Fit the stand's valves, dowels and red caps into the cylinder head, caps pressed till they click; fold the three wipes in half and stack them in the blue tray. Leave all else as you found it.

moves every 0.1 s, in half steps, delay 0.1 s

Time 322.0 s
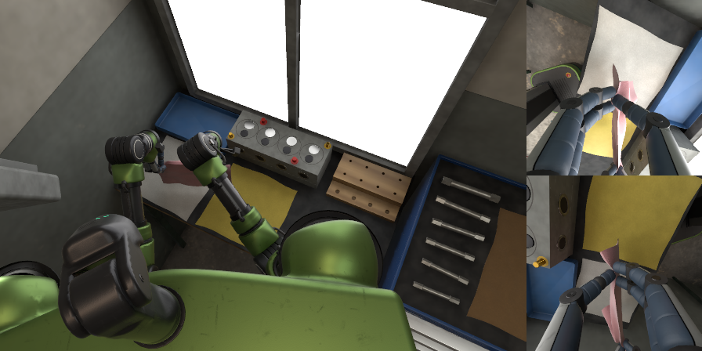C565 R444770385501600502489502401000t500493646i512507647m488508648e492752307 L400770389498600505520496598000t500506645i512494646m488495646e404754292

R453484533506514498500 L458484559515510508500
R457484534508514498500 L460484558515510508500t500479488
R460484536508514500500 L464482559515510508500
R462484535508514500500 L466484559515510508500
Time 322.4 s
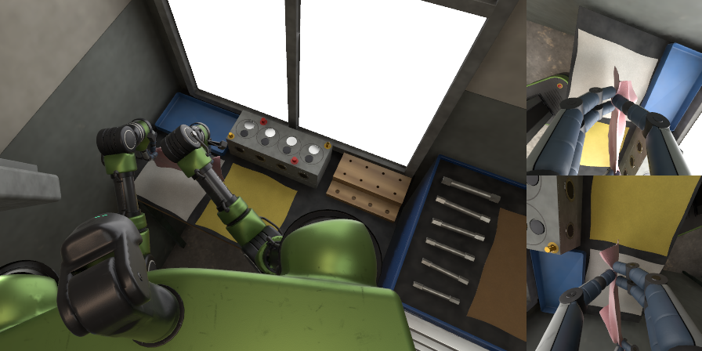C565 R436768392503600505481506402000t500493646i512507647m488508648e485748313 L392768400494599513526489596000t500506645i512494646m488495646e401752298

R464484537506514500500 L469484560515510508500
R466484536506516498500 L470484558514510507500
R468484536506514498500 L474484559514510507500
R472484534508514498500 L476484558514510507500
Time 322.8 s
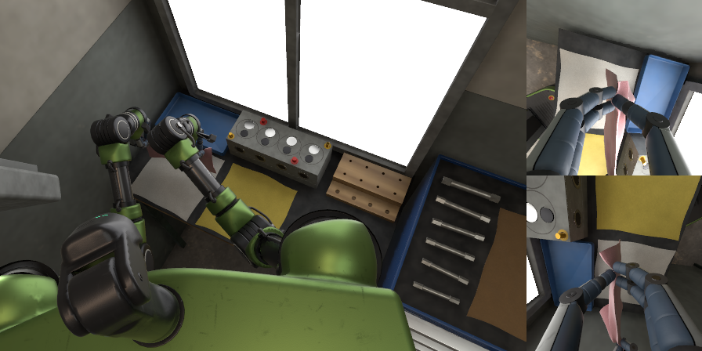C565 R430765398504600509473509404000t500493646i512507648m488508648e478743318 L387765411491597521533483593000t500506645i512494646m488495646e399749304

R476484533508514498500 L482486557515510508500
R480486534508514498500 L487486553517510508500
R488486534508512498500 L494486553516508506500
R500488537508510498500 L504488555517506502500
